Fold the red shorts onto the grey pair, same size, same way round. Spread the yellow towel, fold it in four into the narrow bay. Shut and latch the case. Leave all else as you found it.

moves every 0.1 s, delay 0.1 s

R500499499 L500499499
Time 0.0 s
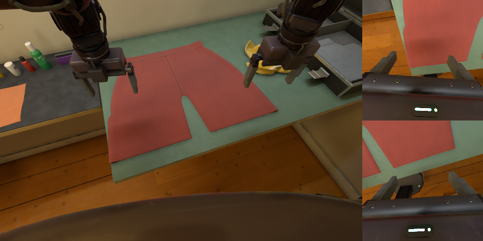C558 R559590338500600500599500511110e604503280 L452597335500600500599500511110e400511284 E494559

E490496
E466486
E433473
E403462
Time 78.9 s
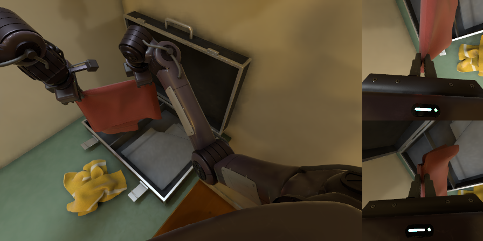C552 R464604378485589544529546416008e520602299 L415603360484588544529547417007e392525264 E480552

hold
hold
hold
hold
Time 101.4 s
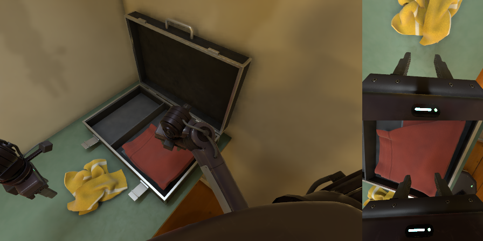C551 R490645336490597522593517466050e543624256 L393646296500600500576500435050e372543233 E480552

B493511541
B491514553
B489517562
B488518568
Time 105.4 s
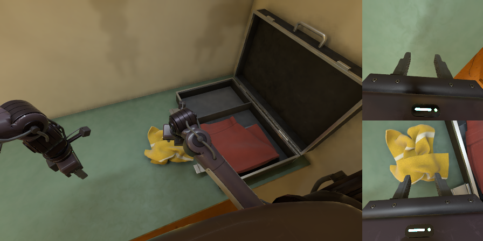C551 R495654348489595530599509508050e556624262 L412650314500600500565500424050e382544258 E480552

R505506507502484496500 L523504518500504500500
R504505506501484495500 L523503517500504500500
R504505505500484494500 L522503516500504500500
R504504505500484495500 L521504514500504500500
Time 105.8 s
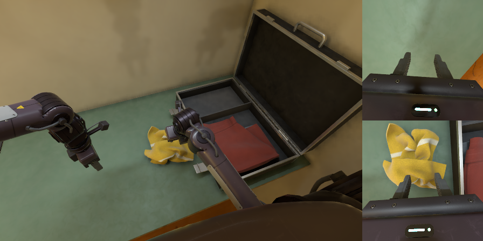C551 R497657352488594531595503530050e553624262 L421652322500600500560500420050e389547267 E480552

R504504504500484495500 L520503513501503500500
R504504503501484495500 L520503513501503500500
R504504504501484495500 L519504513500504500500e520502518
R503504504500484495500 L519504512500504500500
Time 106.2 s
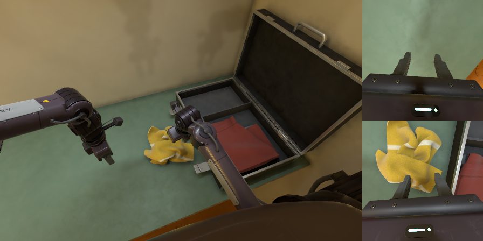C551 R498660354488595528585495553050e551624262 L431654328500600500556500417050e396549274 E480552

R503503503500484495500 L519503513501503500500
R504503502500483494500 L518504512500504500500
R504503502500484494500 L518504511500504500500
R505504501500484495500 L518505511501503500500
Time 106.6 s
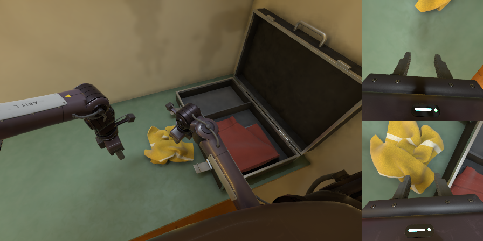C551 R500661356490596525565488575050e549623265 L440656335500600499550500413050e405550281 E480552

R506505500499484495500 L518506511501504500500
R505504500497484495500 L517506511500504500500
R506504500496485496500 L517507511500504500500
R506505499495485496500 L516508511500504500500
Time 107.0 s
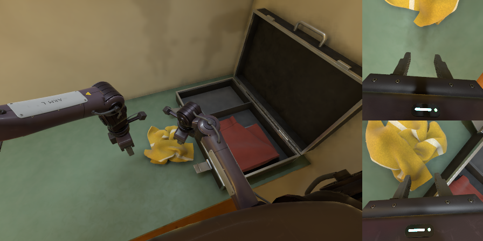C551 R502664357492598520543485589050e546623267 L448659341500600500545500411050e413553285 E480552

R506506499494485495500 L516509510500503500500
R506504499493485495500 L516510510501503501500
R508504499493485496500 L516511509501504500500
R508505499494485496500 L515511509500504500500
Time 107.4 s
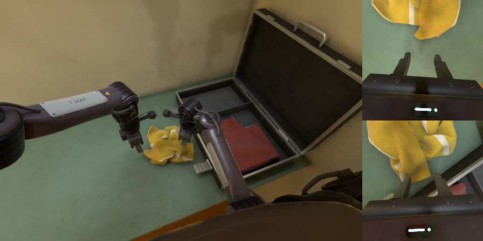C551 R505666357495599509520492598050e541622270 L455663346500600500540500408050e424557289 E480552

R506504498495487496500 L512510507500503500500
R505502498496491497500 L509507505501503500500
R503500499498495498500 L504503502
hold
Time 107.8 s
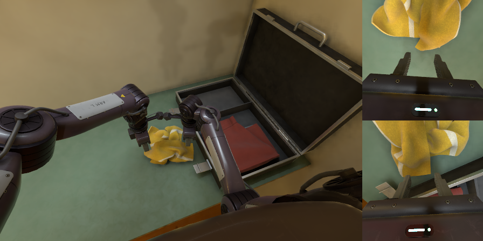C551 R507668357499600501502499600050e538620274 L460668349500600499536499407050e433562290 E480552

hold
hold
hold
L499499498
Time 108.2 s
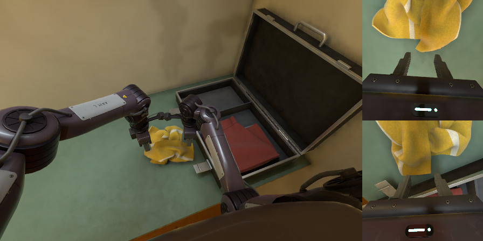C551 R508668357500600500499500600050e538620275 L461668350500600500535500406050e434562290 E480552

R499499498 L498499497
hold
hold
hold
R500505499 L499505498
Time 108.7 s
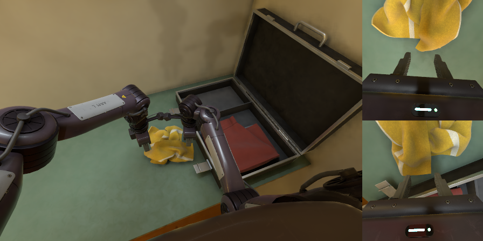C551 R508668357500600500499500600050e538620275 L461668350500600500535500406050e433562290 E480552

R500511498500500500497 L499511498500500500497
R501517498 L500517497
R501522498 L499522497
R501525497501500500500 L499524497
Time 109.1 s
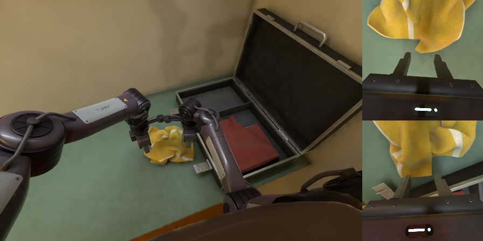C551 R508672356500600500499500600050e540621275 L460672350500600500535500406050e435565290 E480552

R501524497 L499523497
R501518498 L500519497
R500512498 L499513497
R500506498 L499505497
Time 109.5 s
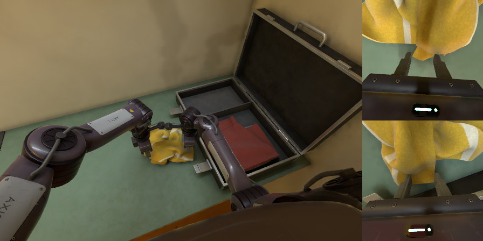C551 R508683356500600500499500600047e545621276 L460683349500600500535500406047e442573288 E480552

hold
R499499499500500500497 L499499498
hold
hold
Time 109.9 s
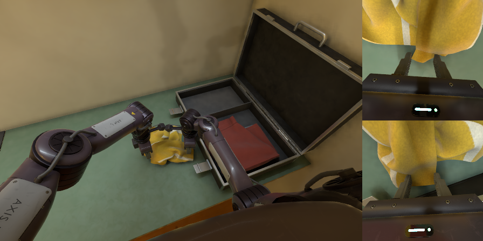C551 R508685356500600500499500600047e546621276 L460685349500600500535500406047e443575288 E480552

R500499499500500500490
hold
R499499499500500500510
hold
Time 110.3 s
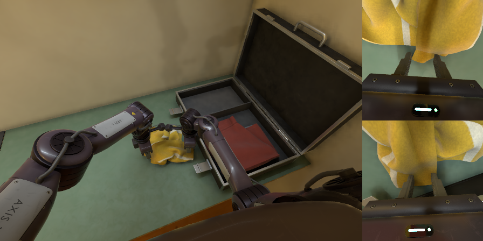C551 R508685356500600500499500600036e546621277 L460685349500600500535500406047e443575288 E480552

hold
R500499498 L499499497
hold
hold
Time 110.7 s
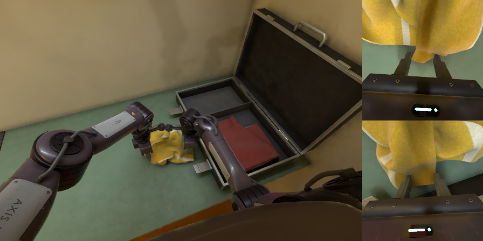C551 R508685356500600500499500600046e546621277 L460685349500600500535500406047e443575288 E480552

hold
hold
R499499499 L499499497
hold
R499498499
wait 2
R499500499 L499499497
R499505498 L499503497
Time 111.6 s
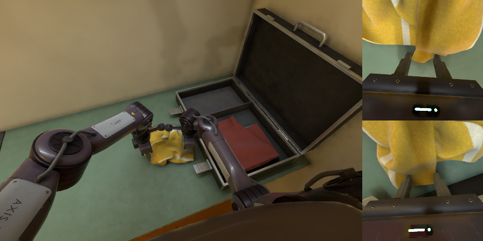C551 R508685356500600500499500600046e546621276 L460685349500600500535500406047e443575288 E480552

R500509498501500500500 L499506497
R501507499 L499502497
R501505498 L499500496500500500497
L499501497500500500496
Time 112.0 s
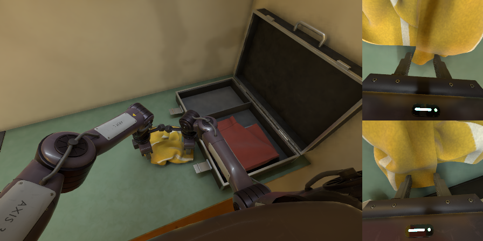C551 R508687356500600501499499600046e547621278 L460686350500600500535500406047e444576288 E480552

R501503498 L499501498500500500509
R501502498
hold
hold
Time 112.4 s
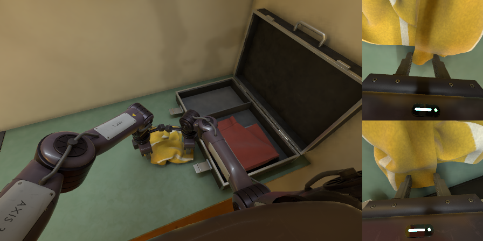C551 R508687356500600500499500600046e546621278 L460686349500600500535499406043e444576288 E480552

hold
R501502498
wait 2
R501502499500500500492 L499501497500500500492
hold
R501502498501500499491
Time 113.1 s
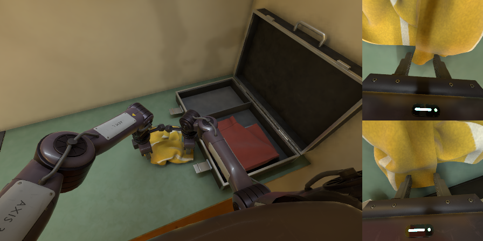C551 R508687356499600500499500600046e546621277 L460686349501600499535499406046e444576288 E480552

L499500498
hold
R500502500500500500503
R500502500500500500496 L499501498501500501495
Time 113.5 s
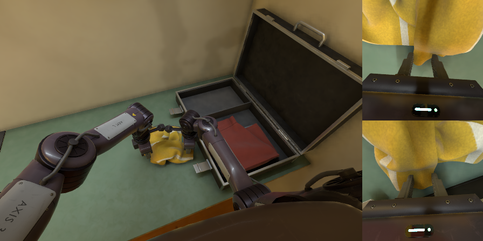C551 R508687356500600500500500600037e547621278 L460686349501600499535499406038e444576288 E480552

hold
L498501499
hold
hold
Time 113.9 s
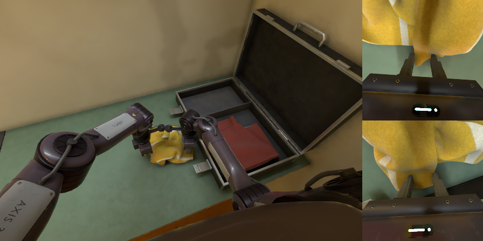C551 R508687356500600500500500600038e546621278 L460686349500600500535500406034e444576288 E480552

hold
R501502499501500500493 L499501499501500500493
hold
R501501499
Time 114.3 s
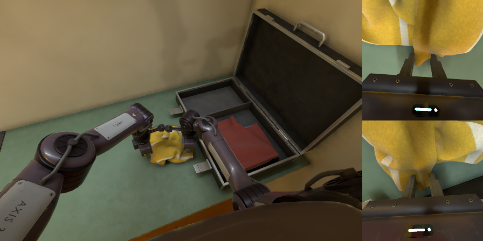C551 R508687356499600500499500600027e546621278 L460686349500600500535500406033e444576288 E480552

hold
R500502499500500499495 L498501498500499500495
hold
R500501500500500500493 L498502499500500501493
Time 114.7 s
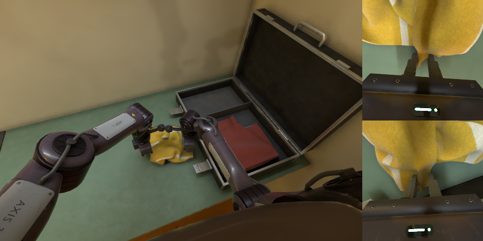C551 R508687356500600500500500600022e546621278 L460686349501600500535499406022e444576288 E480552

hold
R500502499501500500495 L499501498501500500494
L499501498501500500500
R501502499500500499496 L499501498500500500497
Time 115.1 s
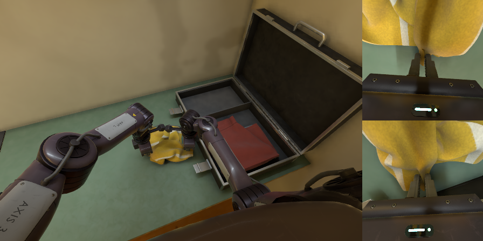C551 R508687356499600500499500600011e546621278 L460687349500600499535499406010e444576288 E480552

hold
L499501497
R500501499
R500501499501500500500
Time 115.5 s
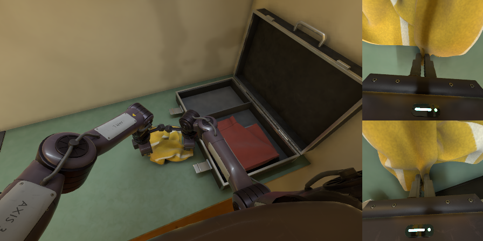C551 R508687356500600500499500600006e546621278 L460687349501600500535500406006e444577288 E480552

R500502499501500500490 L499501497500500501490
hold
R501501500 L499501497500500500500
hold
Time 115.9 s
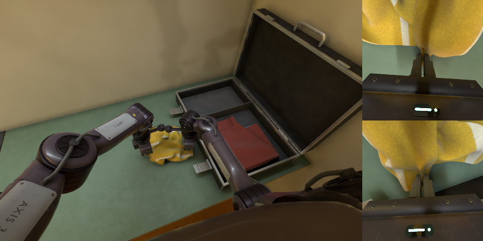C551 R508687356500600500499500600005e547621277 L460687349500600500535500406004e445577287 E480552

R500501499
hold
L499502497
hold
hold
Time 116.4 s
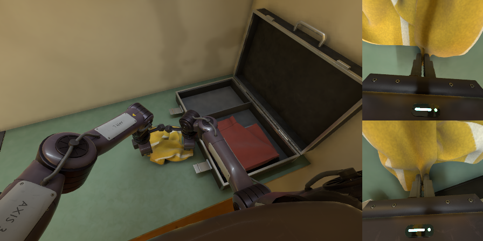C551 R508687356500600501499499600005e547621277 L460687349500600500535500406004e445577287 E480552

hold
Re498501499
hold
Re497502495
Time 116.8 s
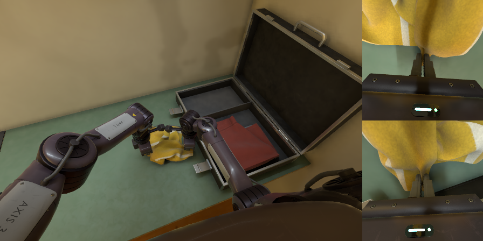C551 R508687356500600500499500600005e546621277 L460687349500600500535500406004e445577287 E480552

hold
Re496501496
R500502499
R500499499e496500498 L499499496
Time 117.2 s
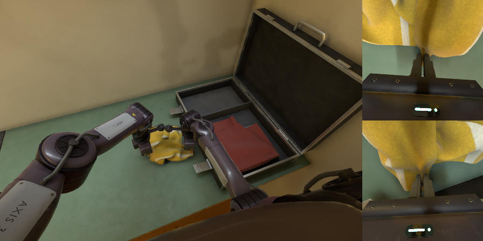C551 R508687356499600500499500600004e545622274 L460686349500600500535500406004e444576287 E480552

R500492499501497500500 L499493495501501501500
R498484499502494500500 L498485494502502501500
R496474500502492500500 L497474493503502501500
R495467500502490500500 L495467491503502501500
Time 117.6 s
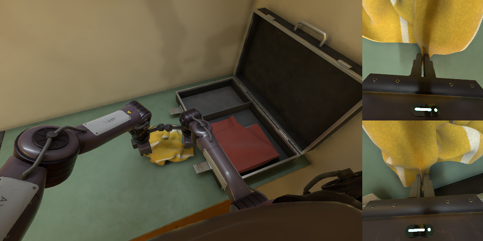C552 R508682356499600502493498600004e544622271 L460682347499600502533502406004e438572288 E480552

R493466500504489501500 L494466489504501501500
R492467501505489501500 L494467488505499501500
R490468502505490501500 L492468487504498501500
R488468503505490501500 L490469488504499502500e477476494
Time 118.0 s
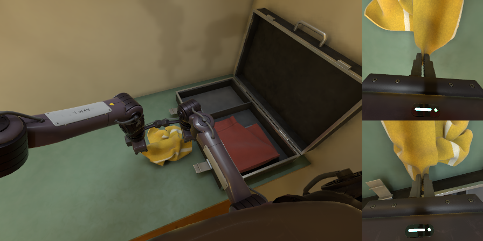C551 R505667357497600508478492597004e544622271 L457667344497600508533509406004e421561288 E480552

R488469503504490501500 L489469490505499502500
R488469503505492501500 L489468492505499502500
R487468502506496501500 L488468495505499502500
R487467502506499502500 L488468499505499502500
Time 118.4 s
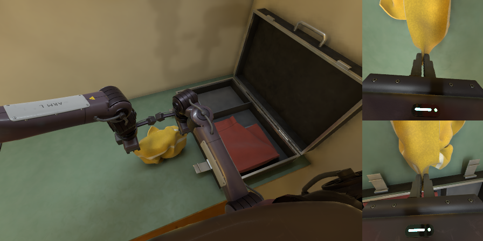C551 R499654359495599515466484593004e541622272 L452653340494599516534517408004e410551284 E480552

R487468502506500502500 L487468500505500502500
R487468502505500502500 L487468501506500502500
R487467503506500502500 L486468502506500502500e488482490
R486468502506499502500 L486468503506500502500e490481490
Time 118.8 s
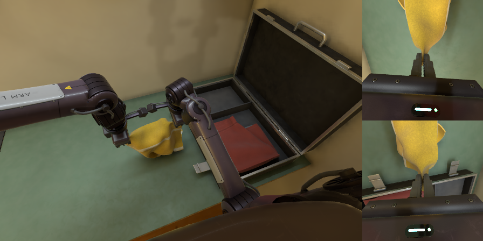C551 R493639360492597523466476591004e539621274 L446639341491597524534525409004e403543279 E480552

R486468502506499503500 L486468504506500502500e491482490
R486467503506500503500 L486467505506500503500
R486467504506500502500 L486467505506500503500
R487468504506500502500 L487468505506500502500
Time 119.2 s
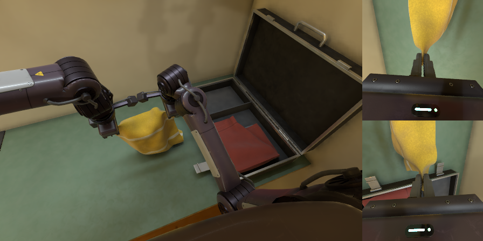C551 R487625362488594531467466588004e537619279 L440624343488594532533534412004e398534274 E480552

R488468505506500503500 L488468506506500502500
R488467505506500503500 L489468506505500502500
R489467506506500502500 L489467506505500502500
R489468507506500502500e495489521 L489468507505500503500e498486491
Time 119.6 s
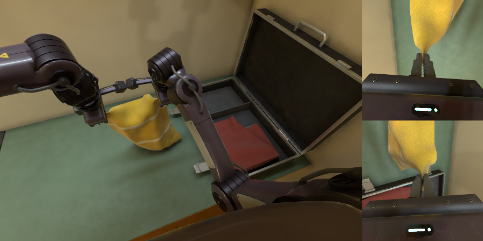C551 R481610364485591539468458585004e534616285 L434610346486591540532542415004e395528269 E480552

R489469508505500502500e495488521 L489468508506500503500e499486492
R490468509505500502500 L490468508506500502500e498488492
R489467509506500502500 L490467509506500502500
R489468509506500502500 L489467510505500502500
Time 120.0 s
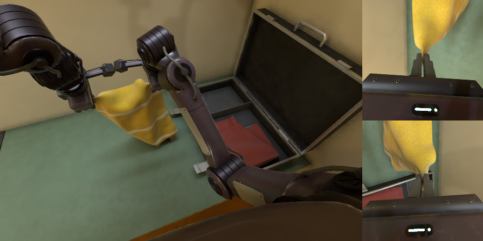C551 R476596368483587546470451582004e531611293 L429596350483587547530550419004e393522264 E480552

R489468511506500503500 L489468510505500502500
R489468512506500503500 L489468511506500502500
R490468512506500502500 L490468512506500502500
R490468512506499502500 L490468513506500502500
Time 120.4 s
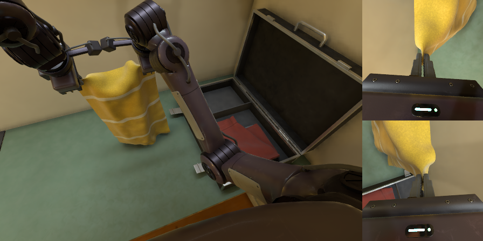C551 R471584373481583552471444578004e527604301 L425584355481583553529556422004e392518261 E480552

R490468513505499502500 L490468513505500503500e505490498
R491470512505500502500 L491469512505500502500e506490499
R494476509505500502500 L494476510505500502500
R496483506 L496484506
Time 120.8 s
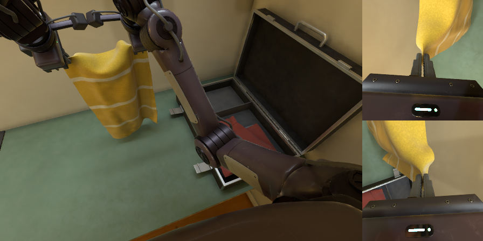C551 R467570379478578558472438573004e522595307 L420570361478578559527562427004e394513259 E480552

R499491503502500501500 L499491502
hold
hold
hold
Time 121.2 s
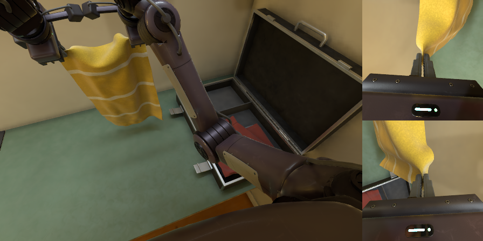C551 R465566381477576560473436572004e522593309 L418566363477577560526564428004e394512258 E480552

L501499499
hold
R502500499
R503500499
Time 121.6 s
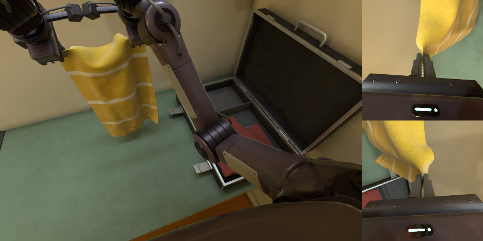C551 R465566381477576560473436572004e522593309 L418566363477576560526564428004e394512258 E480552

hold
hold
hold
hold
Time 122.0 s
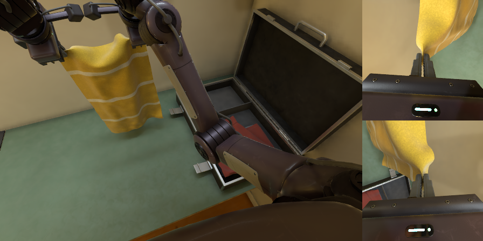C551 R466566381477577560473436572004e522593309 L418566363477576560526564428004e394512258 E480552

hold
hold
hold
hold
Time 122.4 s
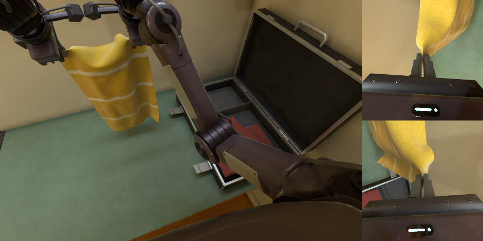C551 R466566381477576560473436572004e522593309 L418566363477576560526564428004e394512258 E480552

hold
hold
hold
hold
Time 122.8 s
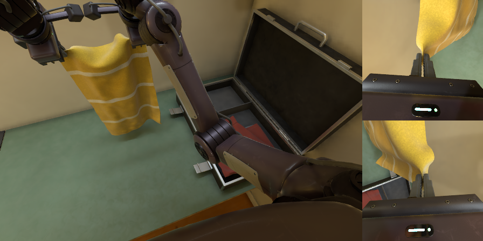C551 R466566381477576560473436572004e522593309 L418566363477576560526564428004e394512258 E480552

hold
hold
hold
hold
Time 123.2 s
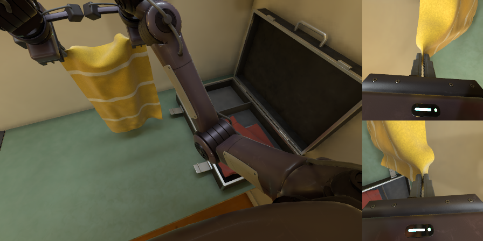C551 R466566381477576560473436572004e522593309 L418566363477576560526564428004e394512258 E480552

hold
hold
hold
hold
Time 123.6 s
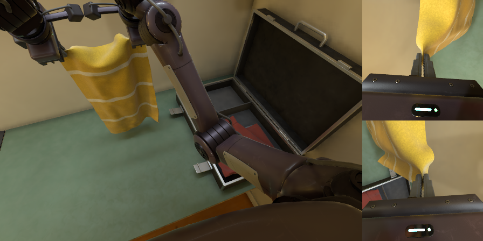C551 R466566381477576560473436572004e522593309 L418566363477576560526564428004e394512258 E480552

hold
hold
hold
hold
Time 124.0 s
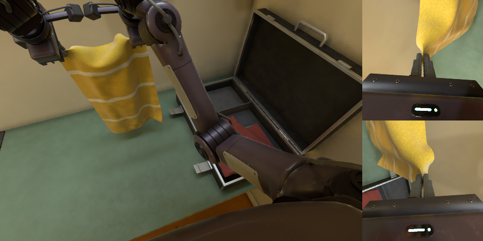C551 R466566381477576560473436572004e522593309 L418566363477576560526564428004e394512258 E480552

hold
hold
hold
hold
